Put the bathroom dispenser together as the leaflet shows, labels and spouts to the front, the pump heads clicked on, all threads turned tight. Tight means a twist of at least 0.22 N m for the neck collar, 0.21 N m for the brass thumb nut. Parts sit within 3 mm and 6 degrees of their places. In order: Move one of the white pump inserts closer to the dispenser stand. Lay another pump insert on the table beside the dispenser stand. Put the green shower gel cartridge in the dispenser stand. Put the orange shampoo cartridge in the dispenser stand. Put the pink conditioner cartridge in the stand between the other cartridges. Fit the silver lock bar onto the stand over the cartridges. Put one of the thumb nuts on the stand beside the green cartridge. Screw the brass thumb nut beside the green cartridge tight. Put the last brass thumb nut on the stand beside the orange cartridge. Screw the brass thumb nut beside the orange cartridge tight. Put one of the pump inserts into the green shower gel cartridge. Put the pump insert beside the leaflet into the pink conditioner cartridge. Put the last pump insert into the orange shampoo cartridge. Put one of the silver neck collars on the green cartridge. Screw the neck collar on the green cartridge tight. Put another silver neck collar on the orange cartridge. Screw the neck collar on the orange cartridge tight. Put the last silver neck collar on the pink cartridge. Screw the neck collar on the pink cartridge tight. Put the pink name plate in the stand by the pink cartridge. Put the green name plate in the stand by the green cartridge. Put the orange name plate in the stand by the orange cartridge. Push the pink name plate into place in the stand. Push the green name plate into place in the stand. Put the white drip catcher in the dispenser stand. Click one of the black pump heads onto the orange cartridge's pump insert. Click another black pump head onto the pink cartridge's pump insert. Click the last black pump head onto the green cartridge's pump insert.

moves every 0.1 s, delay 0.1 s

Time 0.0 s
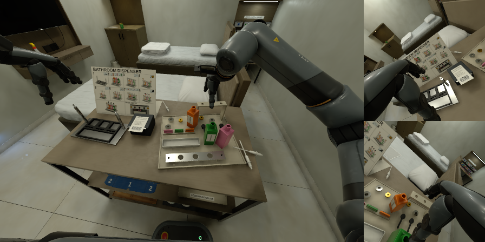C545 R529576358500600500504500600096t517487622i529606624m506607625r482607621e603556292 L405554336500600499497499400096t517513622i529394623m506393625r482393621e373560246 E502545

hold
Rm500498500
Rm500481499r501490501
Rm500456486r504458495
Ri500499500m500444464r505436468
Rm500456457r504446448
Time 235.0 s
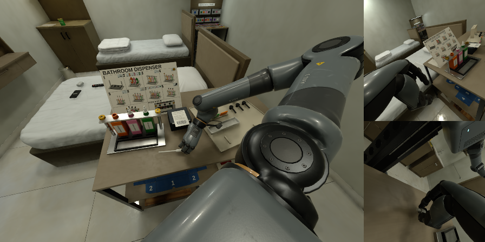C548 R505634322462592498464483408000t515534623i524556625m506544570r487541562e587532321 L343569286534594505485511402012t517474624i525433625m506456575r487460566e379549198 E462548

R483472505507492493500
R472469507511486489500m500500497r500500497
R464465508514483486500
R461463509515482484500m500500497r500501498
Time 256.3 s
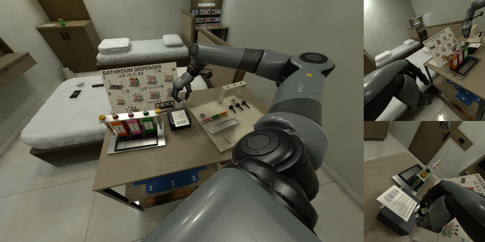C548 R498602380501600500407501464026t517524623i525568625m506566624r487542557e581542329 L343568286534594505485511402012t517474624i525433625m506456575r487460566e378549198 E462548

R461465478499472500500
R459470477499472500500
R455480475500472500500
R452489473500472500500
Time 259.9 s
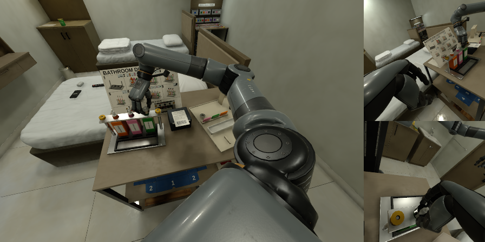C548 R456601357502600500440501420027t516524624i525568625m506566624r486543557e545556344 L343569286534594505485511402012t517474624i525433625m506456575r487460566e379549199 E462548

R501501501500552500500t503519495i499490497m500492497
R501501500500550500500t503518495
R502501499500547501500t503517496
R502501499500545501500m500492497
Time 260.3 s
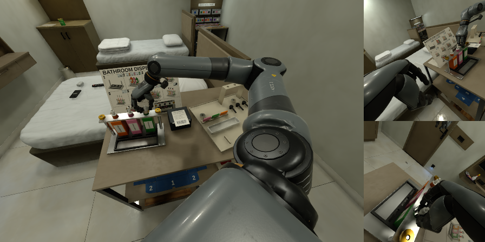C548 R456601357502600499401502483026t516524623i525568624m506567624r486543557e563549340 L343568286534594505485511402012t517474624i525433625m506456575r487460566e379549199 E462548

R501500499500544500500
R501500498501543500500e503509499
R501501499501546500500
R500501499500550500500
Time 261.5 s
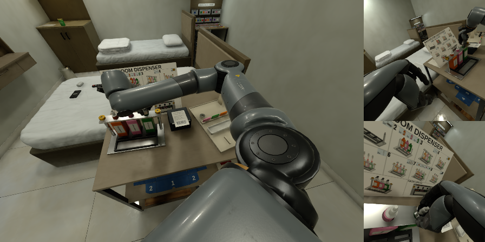C548 R455602357499600500546501589026t517524623i525568624m506566624r486543557e537553344 L343569286534594505485511402012t517474624i525433625m506456575r487460566e379550198 E462548

R500500500500545498500e464467493 L499500500
R500500500500536499500e473473492
R500500500500521500500
R500500500500508500500
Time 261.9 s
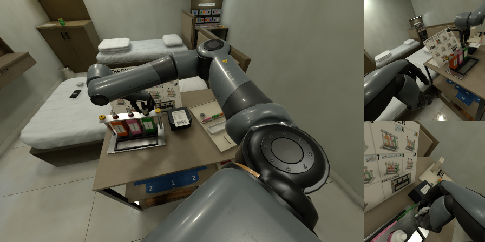C548 R456601357501600501589499546026t517524623i525568624m506566624r486543557e522539342 L342568286534594505485511402012t517474624i525433625m506456575r487460566e379549199 E462548

hold
Rt502513497i499492498m500495498
Rt501510498i499494499m500496499
R500500500499499500500t501504499i500497499m500498499e500494499
R500500500499498500500t500499500i500501500m500501500e499490498
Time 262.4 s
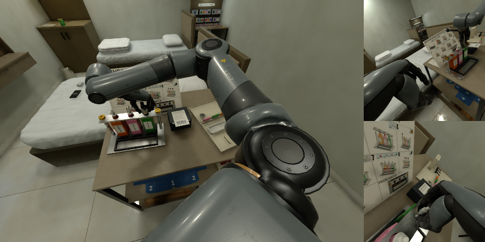C548 R456601357501600501590499544027t517524623i525568624m506566624r486543557e521538341 L342568286534594505485511402012t517474624i525433625m506456575r487460566e379549199 E462548

R500500500500497500500e501493499
R500500500500496500500t500499500i500502500m500502500e501493499
R500500500500489500500t500498500i500502500m500502500e504488498
R500500500500480500500t500496500i500504500m500505500
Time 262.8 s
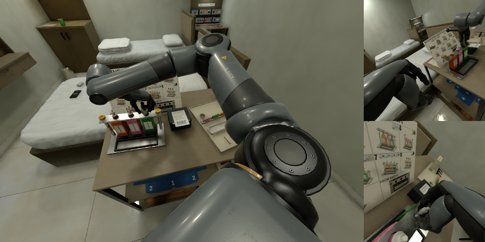C548 R456601357501600501588499547030t517522624i526570624m506568624r486543557e521535341 L342569286534594505485511402012t517474624i525433625m506456575r487460566e379549199 E462548

R501499500500467500500i500504500m500507500r500498504
R501499499500456501500t500498500m500507500r500499505e531491502
R501500499500450501500m500503500r500499505
R501500500500449500500r500499506
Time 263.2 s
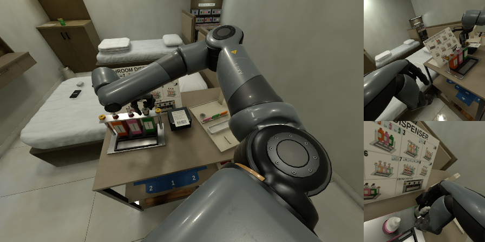C548 R456601357501600500556499583039t517519624i526574624m506575624r487542560e530531341 L342568286534594505485511402012t517474624i525433625m506456575r487460566e379549199 E462548

R502501500500449500500m500499500e547498497
R501500500500449500500r500499504
R501499500499449501500
R502500500499449501500
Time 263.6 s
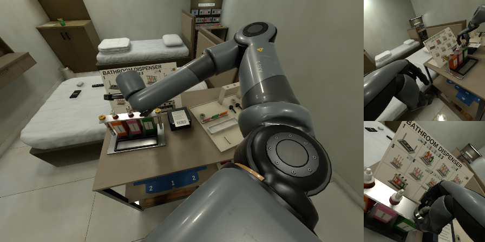C548 R456601356501600500481500598040t517518623i526574624m506575624r487541565e549530340 L342569286534594505485511402012t517474624i525433625m506456575r487460566e379549199 E462548

R502500501500450501500e535500488
R501500502500452501500
R500499502499457501500
R500500502499462500500
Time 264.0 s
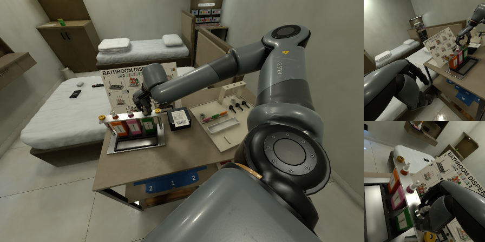C548 R456602356501600500419501558040t517518623i526574624m506575624r487540566e564530336 L342568286534594505485511402012t517474624i525433625m506456575r487460566e378549199 E462548

R500500502499465500500
R500499502500466501500
R500499501500466501500e491508506
R500500501500466500500e489519510
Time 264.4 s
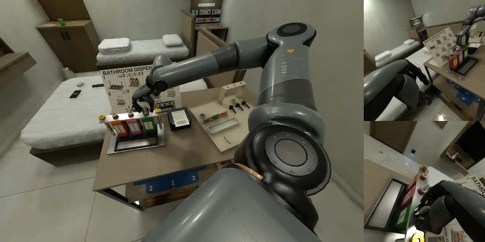C548 R457602357501600499400501506040t517518623i526574624m506575624r487540566e564529335 L342569286534594505485511402012t517474624i525433625m506456575r487460566e379549198 E462548

R500501500500461499500
R500501500500454499500
R499499500499449500500
R499499500499448500500
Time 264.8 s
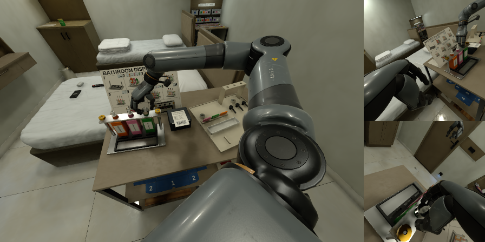C548 R456602357502600500414501449040t517518623i526574624m506575624r487540566e556537340 L342569286534594505485511402012t517474624i525433625m506456575r487460566e378549198 E462548

R500500500500448500500
R500500500501448499500e449509504
R500500500501449499500e449502500
R499500500501449499500
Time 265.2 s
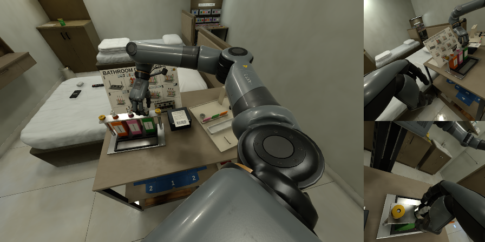C548 R456601357501600499476499403040t517518623i526574624m506575624r487540566e536544344 L342569286534594505485511402012t517474624i525433625m506456575r487460566e379549198 E462548

R499500500501448499500e457501494
R500500500501448499500e462490492
R500500500502448499500e469476489
R500499500502449499500e476473489
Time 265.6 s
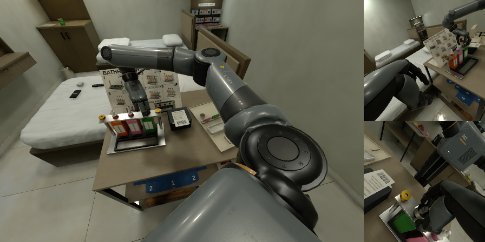C548 R456601357500600499551499414040t517518623i526574624m506575624r487540566e519543341 L342568286534594505485511402012t517474624i525433625m506456575r487460566e379549198 E462548

R501498501502454499500e488482493
R501499501502462499500e496488496
R501500501501476500500
R500500501500490500500
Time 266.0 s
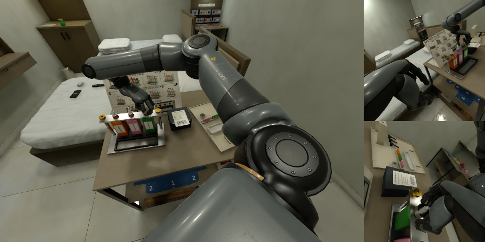C548 R456601357501600500594499466040t517518623i526574624m506575624r487540566e513535339 L342568286534594505485511402012t517474624i525433625m506456575r487460566e379549199 E462548

Re499495498
R500500500
hold
hold
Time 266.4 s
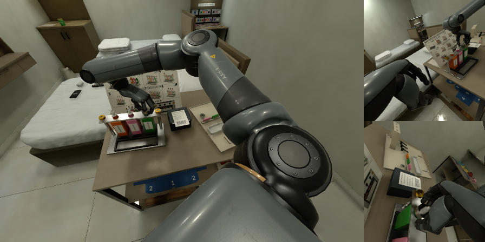C548 R456601357501600500597499475040t517518623i526574624m506575624r487540566e512533338 L342568286534594505485511402012t517474624i525433625m506456575r487460566e379549198 E462548

R501500500501501500500t500505500i500496500m500496500
R500500499501502500500
Rt500505500i500496500m500496500
R500499499500502500500t500504500i500496500m500496500
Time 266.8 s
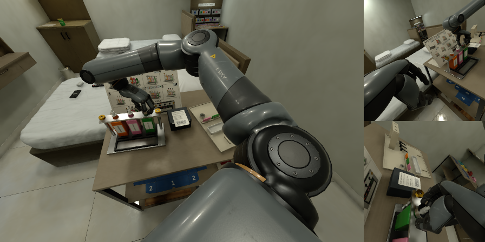C548 R456601357501600501596499473034t517522624i526572624m506572624r487540566e512533338 L342568286534594505485511402012t517474624i525433625m506456575r487460566e379549198 E462548

R500500500500503500500t500504500i500501500m500496500
R500500500500503500500t500499500i500501500m500496500
R500500500500509500500t501503500i500498500m500499500
R500500500500517500500t501510498i499494499m500496499r500500498
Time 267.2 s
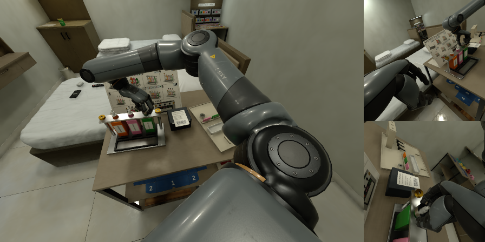C548 R456601357501600501595499470030t516524624i526572625m506570625r487540566e512533338 L342568286534594505485511402012t517474624i525433625m506456575r487460566e379549199 E462548

R500500501500529500500r500500497
R501500501500542501500t501509498e506504504
R501500501500549501500t502509498i500495499m500496498r500500497
R502500500500551500500t502511497i500494499m500495498r500500497e521498506
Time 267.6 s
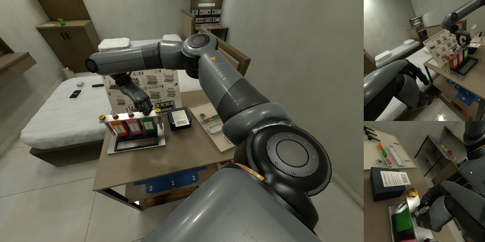C548 R456601357502600501574500432028t516525623i526570625m506569625r487540564e513535339 L342569286534594505485511402012t517474624i525433625m506456575r487460566e379549199 E462548

R502500500500552500500t502513497i499493499m500494498
R501500500500552501500t502515496i499492498m500494498r500500497e536492506
R501500500500551501500t502516496i499491498m500493498
R502500500500551501500r500501497e545486500
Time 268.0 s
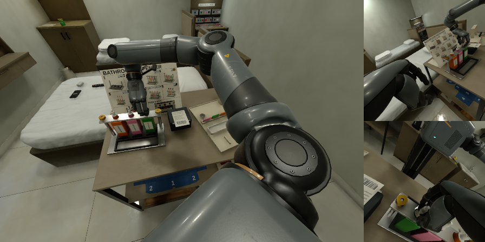C548 R456602357502600501504501400027t516526623i526570625m506568624r487541561e525533341 L342569286534594505485511402012t517474624i525433625m506456575r487460566e379549198 E462548

R502500500500551501500t503518496i499490498m500492498
R501500499500551501500r500501498
R501501499500551501500e542481488
R501501499501551501500
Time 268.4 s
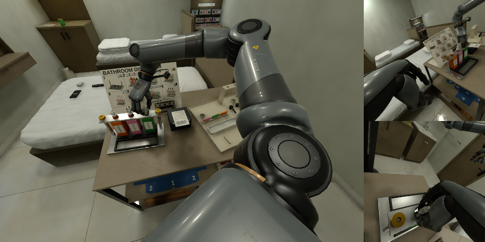C548 R456602357502600500432501426026t516526623i526569625m506568624r487541558e544527340 L342568286534594505485511402012t517474624i525433625m506456575r487460566e379549199 E462548

R501501499501546500500t503518495m500492497r500501499e526475484
R501501498501538501500 L500500500
R500501499501533501500e502470484
R500501498500529500500
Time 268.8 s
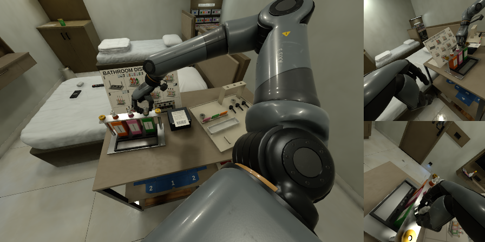C548 R457602357502600499401502487026t516526624i526570625m506568624r486542557e555517334 L342569286534594505485511402012t517474624i525433625m506456575r487460566e379549199 E462548

R500501499500524500500e484466482
R501500499500520500500e493482489
R501500498500518500500e507502499
R501501499500518500500e515515507
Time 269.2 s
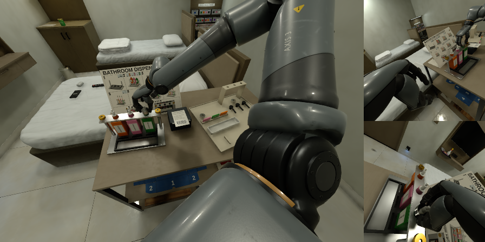C548 R457602357501600499403502525026t516526624i526569625m506568624r486543556e552505328 L343569286534594505485511402012t517474624i525433625m506456575r487460566e379549199 E462548

R501501500500520500500e515521509
R500501500500530500500e512527512
R499501500501543500500e502526514
R500500500501551500500
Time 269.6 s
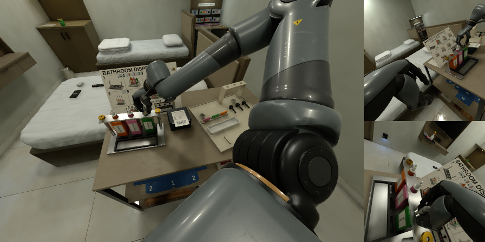C548 R456602356501600499417502556026t516526624i526570625m506568624r486543556e557513331 L342568286534594505485511402012t517474624i525433625m506456575r487460566e378549198 E462548

R500500500500552501500
R499500500500552500500
R499500500500552499500e448491502
R499501499500552499500
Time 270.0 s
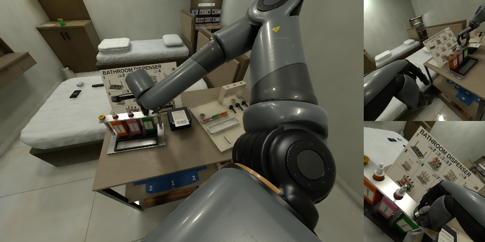C548 R456602357500600500480500598026t516526624i526570625m506568624r486543556e546515335 L342568286534594505485511402012t517474624i525433625m506456575r487460566e379549199 E462548

R499500499500552499500
R499500499500552499500e453503496
R499501499500551499500e455501492
R499500499500545499500
